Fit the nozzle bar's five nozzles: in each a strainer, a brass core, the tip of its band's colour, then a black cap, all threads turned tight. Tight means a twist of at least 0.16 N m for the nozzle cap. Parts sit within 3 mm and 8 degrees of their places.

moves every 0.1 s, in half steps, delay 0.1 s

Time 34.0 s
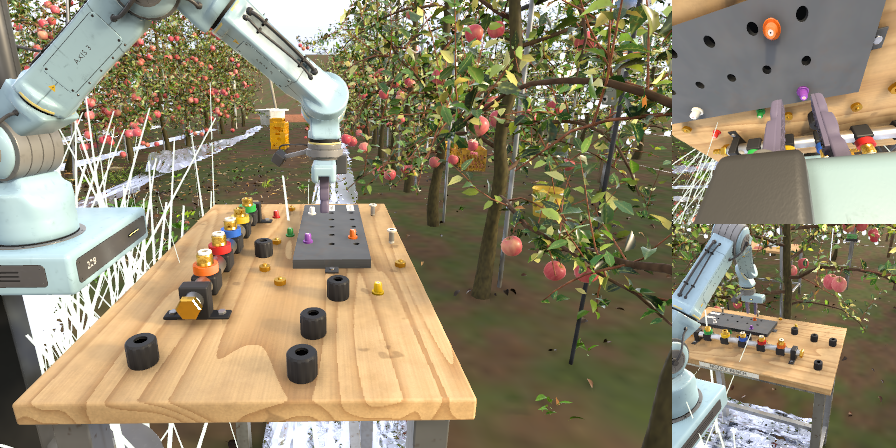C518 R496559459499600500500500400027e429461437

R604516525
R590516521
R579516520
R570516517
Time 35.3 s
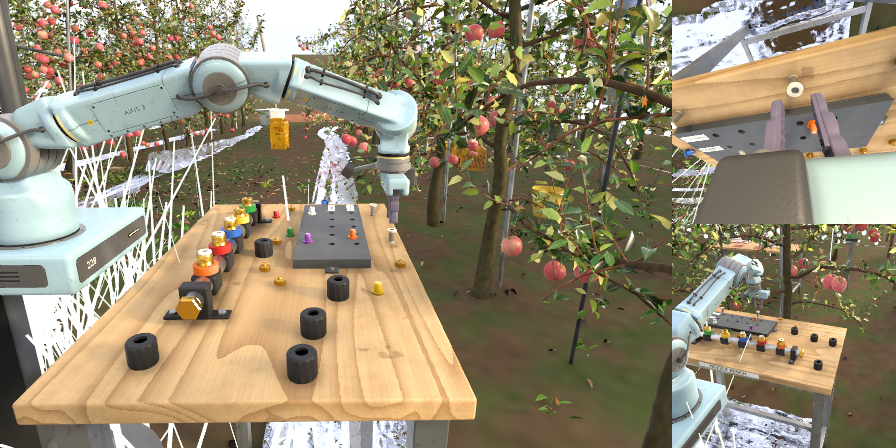C518 R527566467500600500501500400027e449496452

R501530498
R501522496
hold
hold
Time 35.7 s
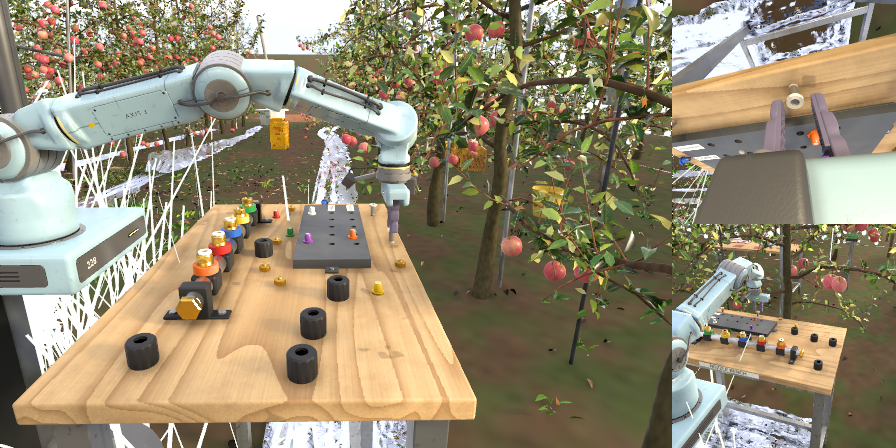C518 R527572466500600500501500400027e450499452

hold
R500500500
R500502500500498500486
hold
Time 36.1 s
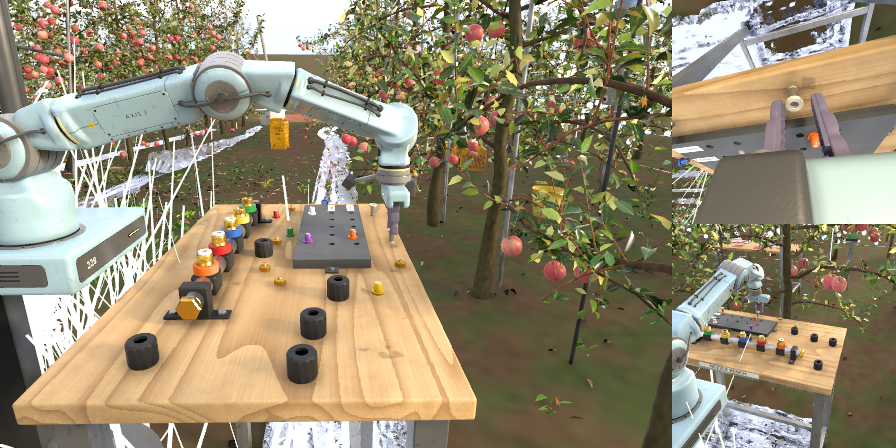C518 R527572466500600500500500400027e450500452

R500500500500500500500
hold
hold
hold
R500500500500500500490
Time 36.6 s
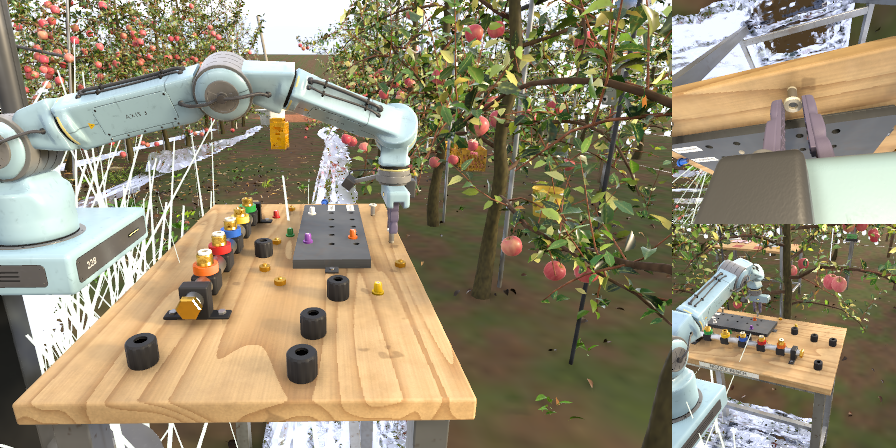C518 R527572466500600500501500400018e450500452

hold
hold
hold
R492480500
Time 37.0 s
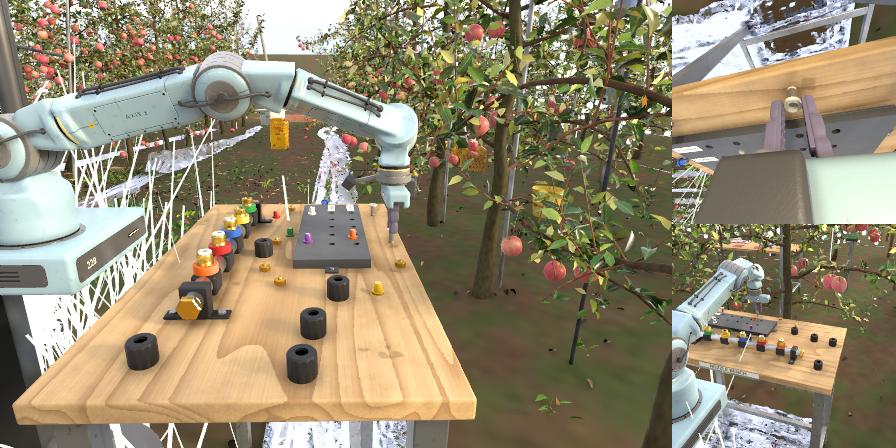C518 R527572466500600500501500400018e450500452

R481462499500498500500e489456483
R460456499500494500500
R442466501500490500500
R427468501500488500500
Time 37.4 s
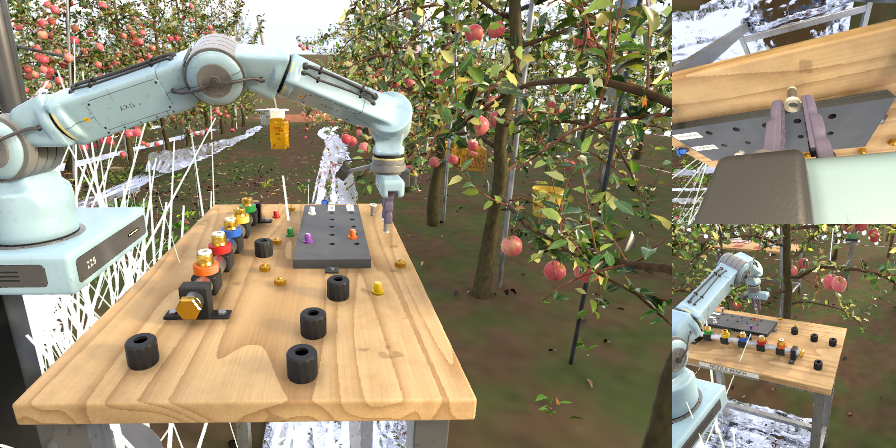C518 R523566466500600500503500400018e447491448

R413472501500486500500
R402478502501484502500
R392478503501480502500
R384476501501478502500e436418473
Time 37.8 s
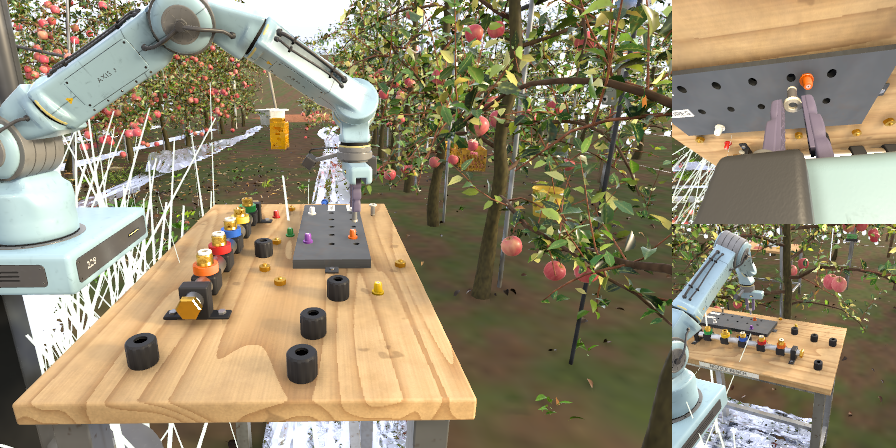C518 R505560466500600500513500401018e436471442

R379476501500476500500e432422474
R377478501500474500500
R378478503499476502500
R378478503499478502500
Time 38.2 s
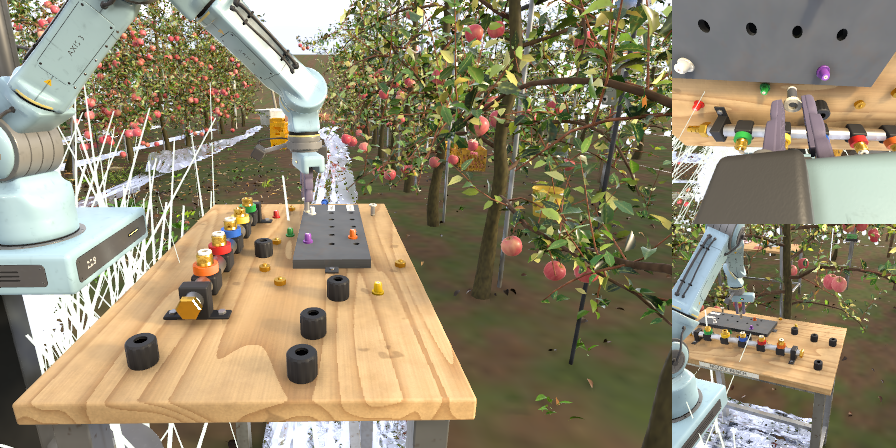C518 R480555467501600501530500405018e422453437

R386482503501482502500
R398486501501484502500
R421496501501488502500
R446506501
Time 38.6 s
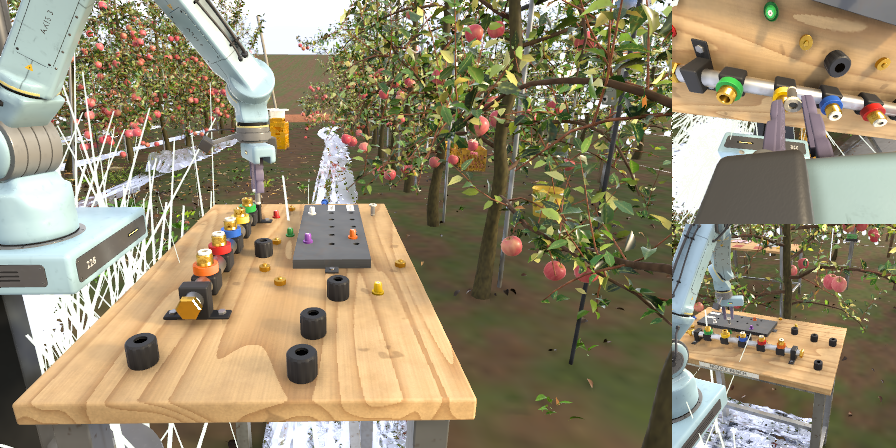C518 R455551467500600500543500410018e406441438

R473508502500496500500
R490504501500498500500
hold
hold
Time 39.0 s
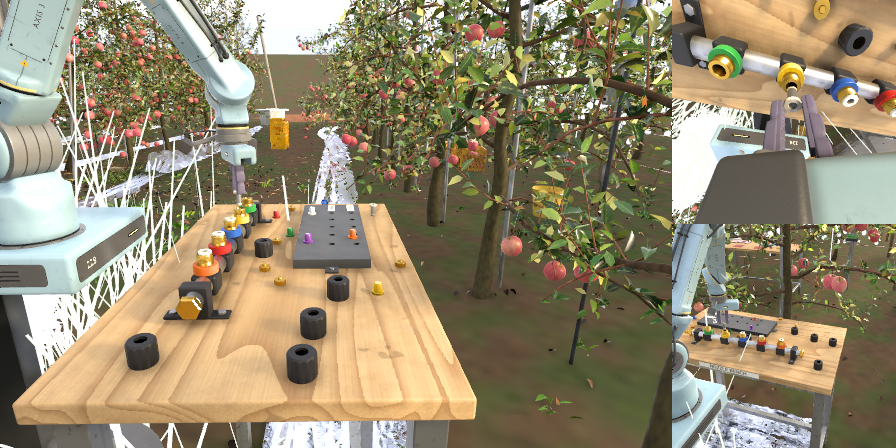C518 R448552468500600500546500411018e402438439

R502500499
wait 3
R500502500
R501506502
R501508502
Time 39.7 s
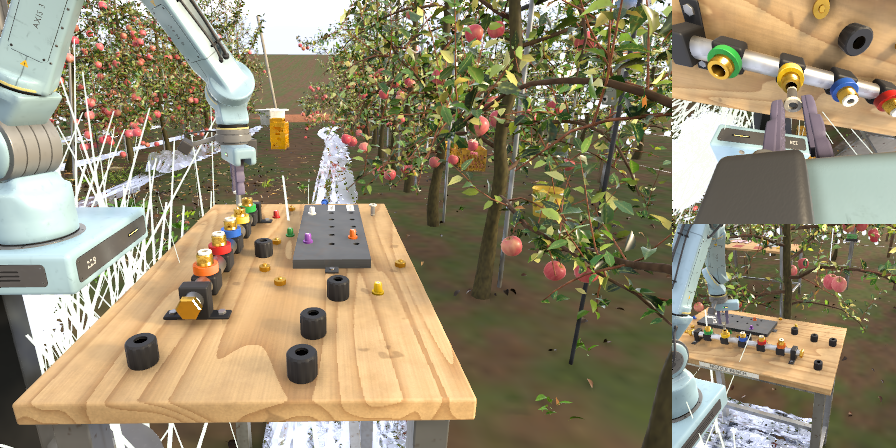C518 R448552468500600501546501411018e403438438

R500510500
R500510500
R500510500
R500510500
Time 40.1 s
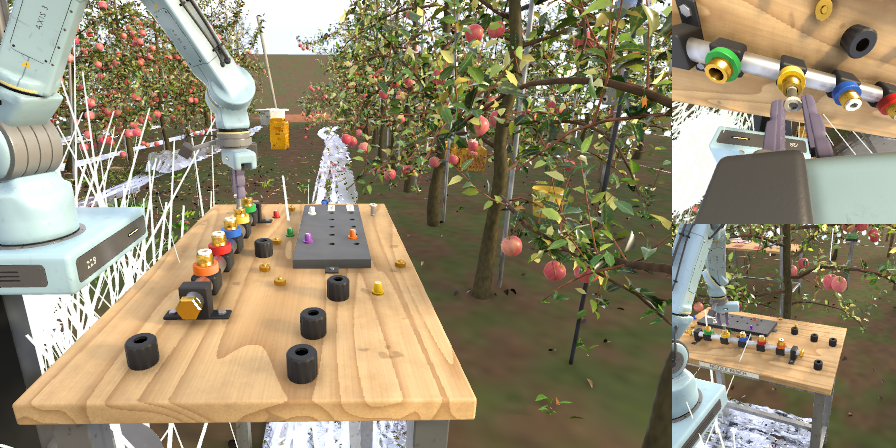C518 R448554468500600501546501411018e404439439

R500510500
R502510499e508508493
R500510500
R500510500
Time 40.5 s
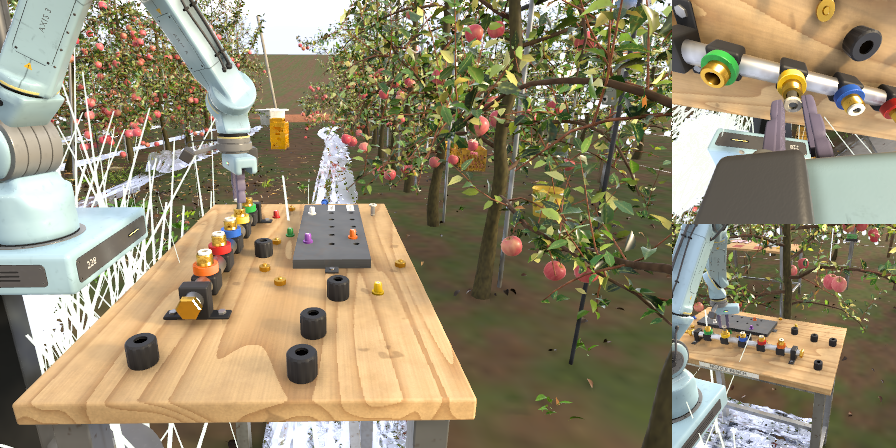C518 R448556468500600500546501411018e406441438

R500510500
R500510500
R500510500
R500508500
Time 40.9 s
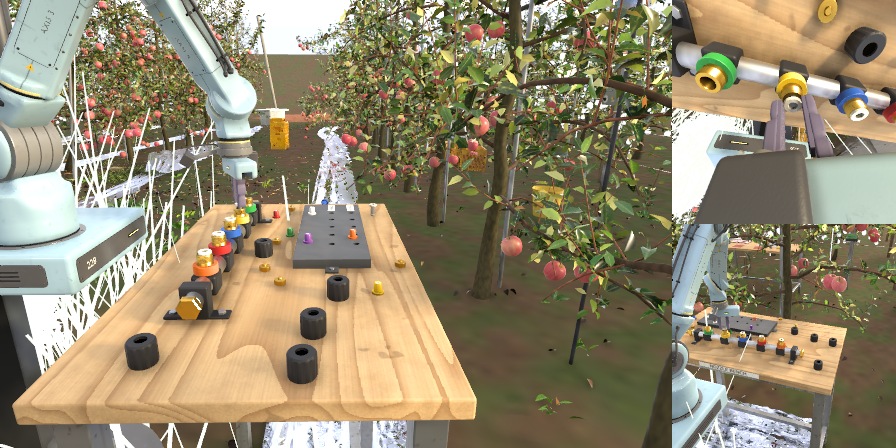C518 R448558468500600501546501411018e407442438

R500506500
hold
hold
R500500500500500500510
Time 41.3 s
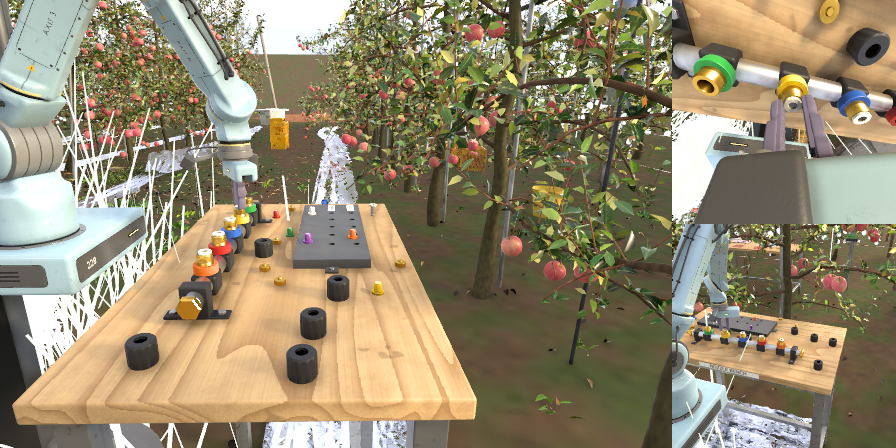C518 R448559468500600500546501411018e408442439

R500500500500500500509
hold
hold
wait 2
R499496502
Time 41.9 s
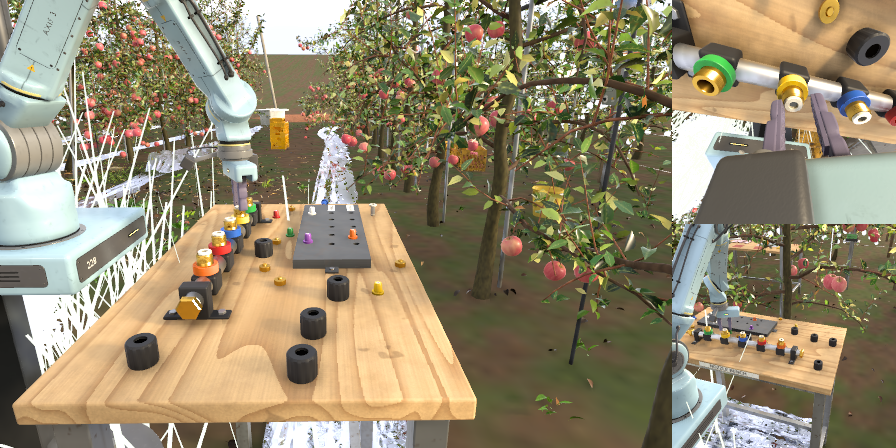C518 R448559468500600500546501411027e408442439

R500492506500500500503
R514486512500498500500
R534482523500496500500
R561490542500490500500
